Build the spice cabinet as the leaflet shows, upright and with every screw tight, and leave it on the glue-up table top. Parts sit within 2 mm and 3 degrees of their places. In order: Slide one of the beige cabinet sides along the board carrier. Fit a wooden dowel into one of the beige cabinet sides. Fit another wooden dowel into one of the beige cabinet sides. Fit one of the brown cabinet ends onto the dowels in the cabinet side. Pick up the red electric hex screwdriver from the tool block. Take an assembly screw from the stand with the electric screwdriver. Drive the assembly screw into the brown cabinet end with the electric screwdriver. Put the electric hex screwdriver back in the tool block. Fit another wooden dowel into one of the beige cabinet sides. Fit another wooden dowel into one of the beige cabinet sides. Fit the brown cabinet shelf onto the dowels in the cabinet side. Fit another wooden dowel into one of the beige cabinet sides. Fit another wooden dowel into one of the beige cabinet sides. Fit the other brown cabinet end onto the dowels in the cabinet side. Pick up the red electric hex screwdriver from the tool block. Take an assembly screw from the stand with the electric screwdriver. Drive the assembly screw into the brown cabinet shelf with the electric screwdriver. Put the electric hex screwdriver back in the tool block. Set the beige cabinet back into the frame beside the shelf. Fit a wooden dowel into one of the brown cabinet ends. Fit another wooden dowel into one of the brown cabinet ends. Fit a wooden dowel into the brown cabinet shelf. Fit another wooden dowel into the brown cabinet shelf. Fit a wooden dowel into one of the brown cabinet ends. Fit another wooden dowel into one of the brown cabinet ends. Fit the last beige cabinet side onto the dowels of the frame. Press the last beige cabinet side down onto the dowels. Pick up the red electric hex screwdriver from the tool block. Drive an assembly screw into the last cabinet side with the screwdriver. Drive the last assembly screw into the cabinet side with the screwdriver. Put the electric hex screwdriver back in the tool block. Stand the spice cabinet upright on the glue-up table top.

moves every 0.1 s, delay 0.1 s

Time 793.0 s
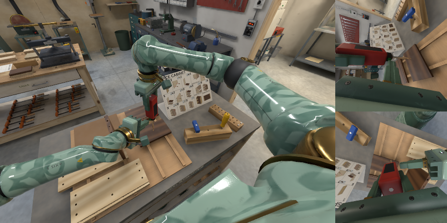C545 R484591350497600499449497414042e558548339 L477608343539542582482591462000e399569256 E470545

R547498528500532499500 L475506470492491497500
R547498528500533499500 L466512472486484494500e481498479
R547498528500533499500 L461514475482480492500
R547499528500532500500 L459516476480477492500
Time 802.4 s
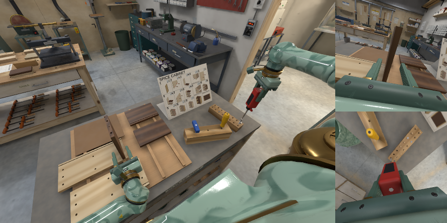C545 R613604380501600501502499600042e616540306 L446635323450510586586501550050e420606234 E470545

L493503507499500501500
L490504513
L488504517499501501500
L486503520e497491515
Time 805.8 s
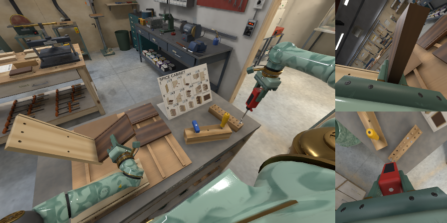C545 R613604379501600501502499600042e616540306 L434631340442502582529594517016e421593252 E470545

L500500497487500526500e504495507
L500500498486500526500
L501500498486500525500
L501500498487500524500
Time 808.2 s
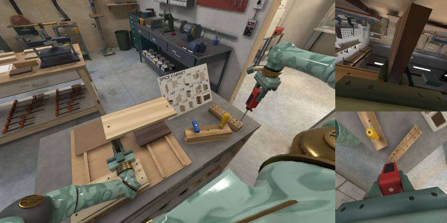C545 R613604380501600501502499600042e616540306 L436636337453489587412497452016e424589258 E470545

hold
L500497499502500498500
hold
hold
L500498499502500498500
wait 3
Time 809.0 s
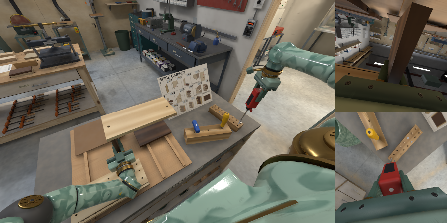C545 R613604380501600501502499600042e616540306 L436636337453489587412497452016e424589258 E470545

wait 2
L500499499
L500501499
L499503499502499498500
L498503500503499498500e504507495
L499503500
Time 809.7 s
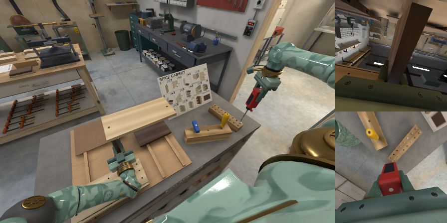C545 R613604379501600501502499600042e616540306 L436638338452489587413498451016e426590257 E470545

L499504499502500498500
L499504499502499497500e504506495
L499504499e505507495
L499503499
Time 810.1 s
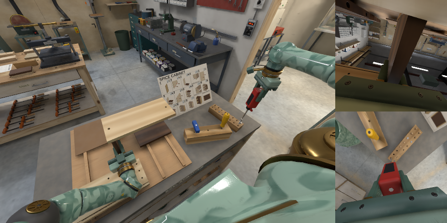C545 R613604379501600501502499600042e616540306 L435640338451489586413499450016e428593256 E470545

L500503499
L500504499
L500498499
hold
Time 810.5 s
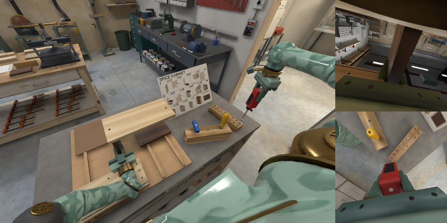C545 R613604380501600501502499600042e616540307 L435641338451488586413499451016e429593256 E470545

hold
hold
hold
hold
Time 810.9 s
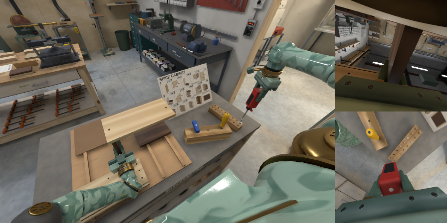C545 R613604380501600501502499600042e616540306 L435641338451488586413499451016e429593255 E470545

L500499500
L500500500
L500501499
hold
hold
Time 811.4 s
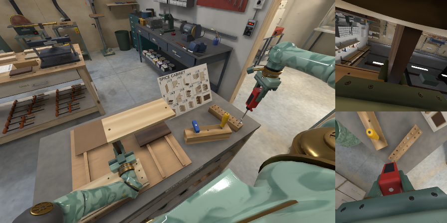C545 R613604380501600501502499600042e616540306 L436641338451488586413499451016e429594255 E470545

R492489499501500500500
R484479499502500500500
R475468499504500500500
R469461499504500500500
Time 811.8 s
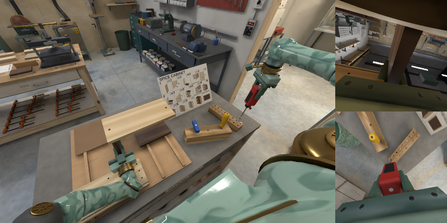C545 R608599379501600503502497600042e617539305 L436641338451488586413499451016e429594255 E470545

R465456499505500500500
R465457499505500500500
R464456499505500500500
R465457500504499500500
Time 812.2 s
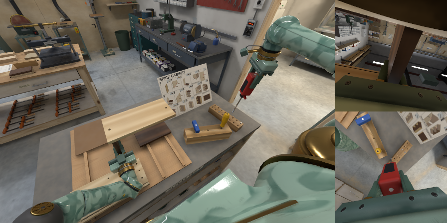C545 R593579379502599511502489599042e617537305 L436641338451487586413499451016e429594255 E470545

R464456500505499500500
R464457500505500500500
R463457499505500500500
R462458498504500500500
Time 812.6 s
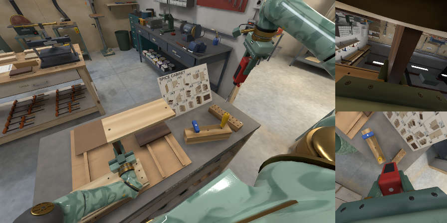C545 R578561379502598518501482598042e612537312 L436641338451487586413499451016e429594255 E470545

R459462496504500500500
R455466495e479485519 Le499499500
R453472492502499501500e480479516
R451476490e480475513
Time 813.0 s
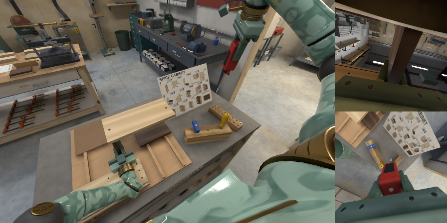C545 R562548377502597522501478597042e605534319 L436641338451487586413499451016e429594255 E470545

R449482487e479475512
R448487485e478473510
R447493484499500500500e476475510
R448498483497500500500e474481511
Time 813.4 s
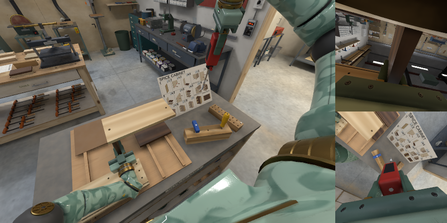C545 R538541371502597523501477597042e594520326 L436641338451487586413499451016e429594256 E470545

R448502482497500501500
R448504481497500501500
R448505481497500500500
R448505481497500500500
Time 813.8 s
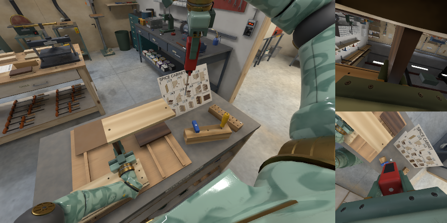C545 R516544363502598518501482598042e580515331 L436641338451487586413499451016e430594256 E470545

R448505481497500501500
R448505481496500501500
R448505481496499501500
R447505481497499501500
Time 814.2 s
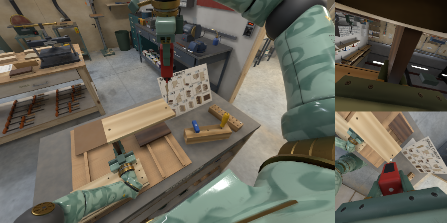C545 R494546355502599513501487599042e562511334 L436641338451487586413499451016e430594256 E470545

R448505481497500501500
R448505481497500501500
R448505481497500501500e451505498
R448505482497500501500e450509496
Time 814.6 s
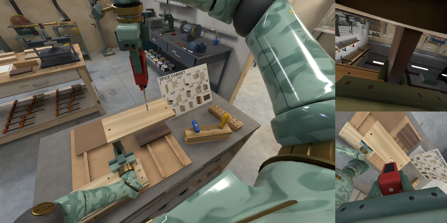C545 R473548347501600509501491600042e543510334 L436641338451487586413499451016e430594256 E470545

R448506482496500501500
R448505481497499501500
R447505481497499501500
R449505482497500501500
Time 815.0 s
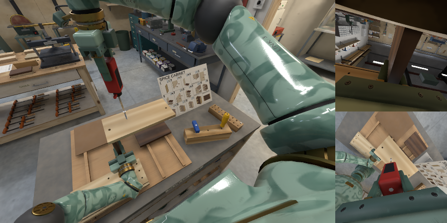C545 R453551340501600504501496600042e526512331 L436641338451487586413499451016e430594255 E470545

R458504485497500501500
R471503489
R485501495499500501500
R496500499
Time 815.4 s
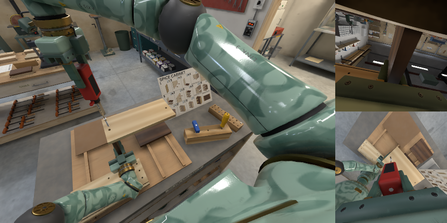C545 R438553335501600501501499600042e508514322 L436641338451487586413499451016e430594256 E470545

hold
hold
hold
hold
R500499500
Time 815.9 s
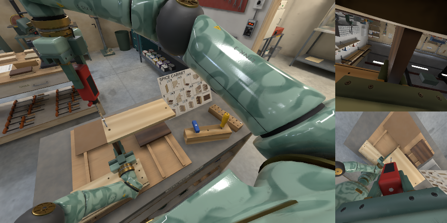C545 R437553335500600501501499600042e507514321 L436641338451487586413499451016e430594256 E470545

R500500501
hold
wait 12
R500501499
R501504498
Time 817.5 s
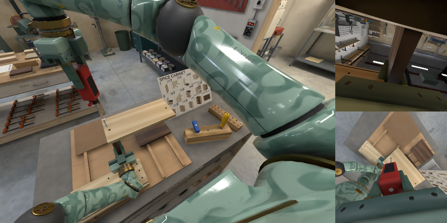C545 R437553335500600501501499600042e507515321 L436641338451487586413499451016e430594256 E470545

R502507499500500499500
R501508500
R500508499
R500507499
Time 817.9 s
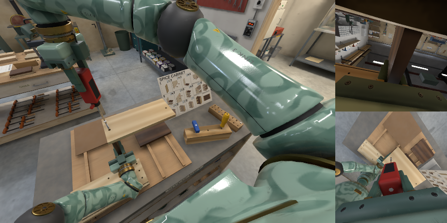C545 R438557334501600501501499600042e508517323 L436641338451487586413499451016e430594256 E470545

R501505500
R501504500
R500501500
hold
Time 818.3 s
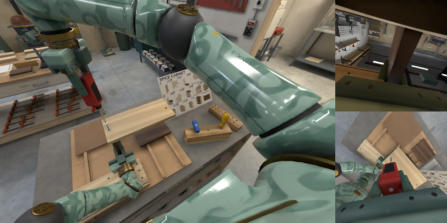C545 R438559334501600501501499600042e508518323 L436641338451487586413499451016e430594256 E470545

hold
hold
R500499500
hold
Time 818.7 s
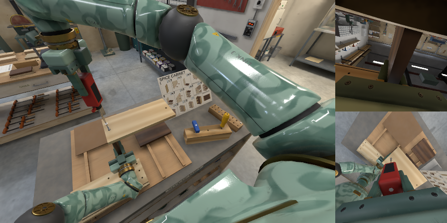C545 R438559334501600501501499600042e508518323 L436641338451487586413499451016e430594256 E470545

hold
R500502500
R500505500
R500506500
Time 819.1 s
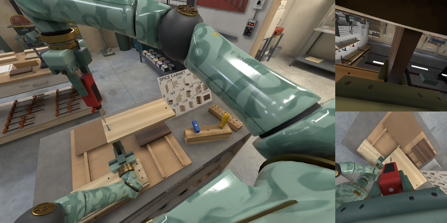C545 R438560334501600501501499600042e508518323 L436641338451487586413499451016e430594256 E470545

R500506500
R500506500
R501506500
R501507500
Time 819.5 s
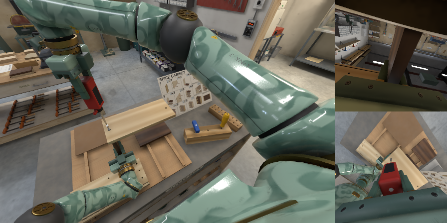C545 R438563335501600501501499600042e509520325 L436641338451487586413499451016e430594256 E470545

R500508500
hold
hold
hold
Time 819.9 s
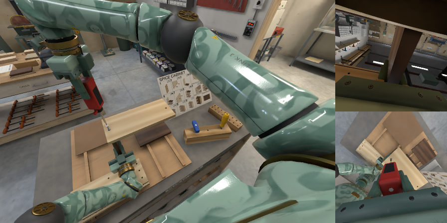C545 R438563335501600501500499600042e509520325 L436641338451487586413499451016e430594256 E470545

hold
R500508501
hold
hold
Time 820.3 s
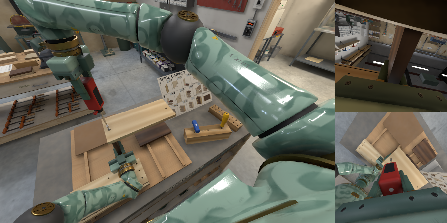C545 R438563335501600501500499600042e509520325 L436641338451487586413499451016e430594256 E470545

R500507500
R500507500
R500507501
R500507501
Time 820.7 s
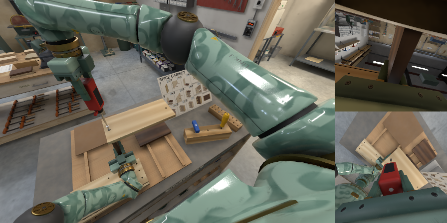C545 R438564334501600501500499600042e509521325 L436641338451487586413499451016e430594256 E470545

R500507501
R500507500
R500507500
R500507501
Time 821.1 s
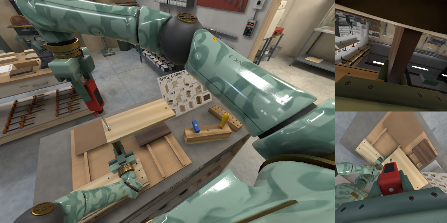C545 R438565334501600501499499600042e509521325 L436641338451487586413499451016e430594256 E470545

R500508501
hold
hold
R500507501
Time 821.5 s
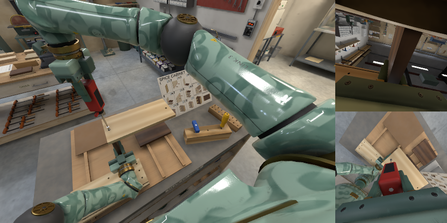C545 R438565335501600501499499600042e509521325 L436641338451487586413499451016e430594256 E470545

R501507501500502500500
R501507501
R500507501
R500507501
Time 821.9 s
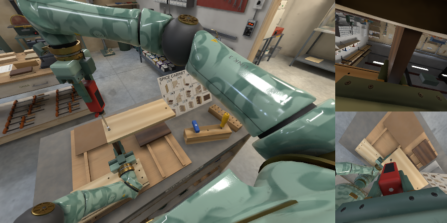C545 R438566334500600501499499600042e509522326 L435641338451487586413499451016e429594256 E470545

R500508501
hold
R500507501
R500507501
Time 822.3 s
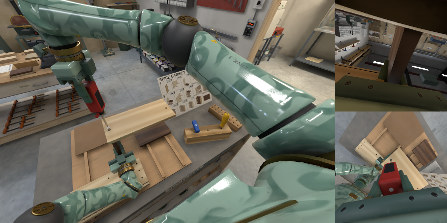C545 R438566334500600501498499600042e509522326 L436641338452487587413499451016e429594256 E470545

R500508501
hold
hold
R500507501
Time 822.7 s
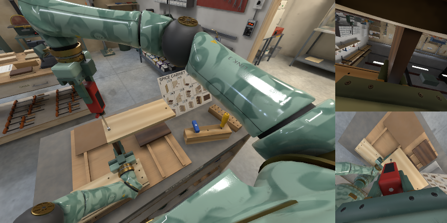C545 R438567334500600501498499600042e509522326 L435641338452487587413499451016e429594256 E470545

R500508501
hold
hold
R500507501
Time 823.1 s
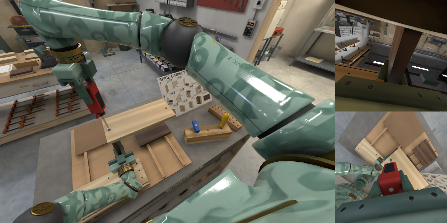C545 R438568334500600501498499600042e509523326 L435641338452487587413499451016e429594256 E470545

R500508501
hold
hold
R500508501
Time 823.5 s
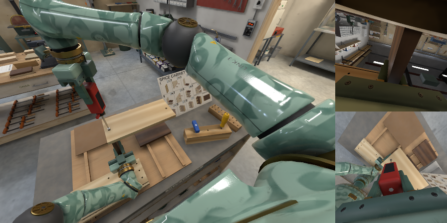C545 R438568334500600501498499600042e509523326 L435641338452487587413499451016e429594256 E470545

hold
R500508501
hold
hold
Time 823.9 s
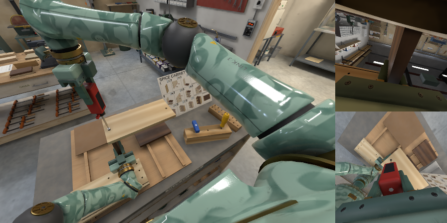C545 R438568334500600501498499600042e509523326 L436641338452487587413499451016e429594256 E470545

hold
hold
hold
hold
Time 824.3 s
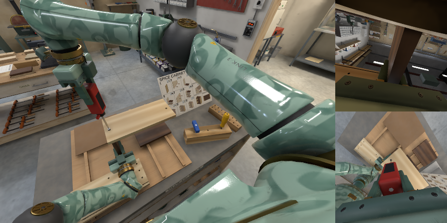C545 R438568334501600501498499600042e509523326 L436641338452487587413499452016e429594256 E470545

R501507501
R501508501
hold
R500508501
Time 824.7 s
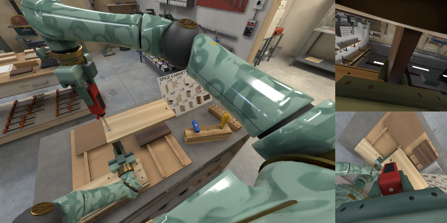C545 R438569334500600501497499600042e510524327 L436641338452487587412499452016e429594256 E470545

hold
R500508501500504499500
hold
R500508502
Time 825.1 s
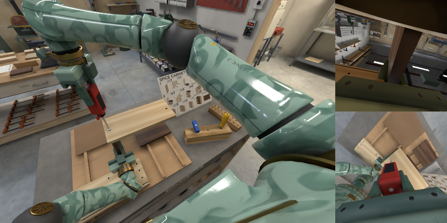C545 R438569334500600501497499600042e509524326 L436641338453487587412499452016e429594256 E470545

R500508502
R501508501
R501508501
hold
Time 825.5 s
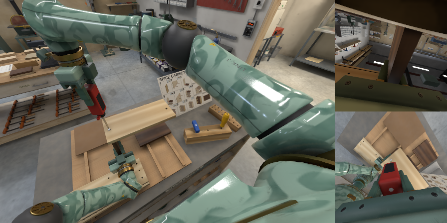C545 R438570334500600502497498600042e510524327 L436641338453487587412499452016e429594256 E470545

R500508502
R500508501
R500508501
hold
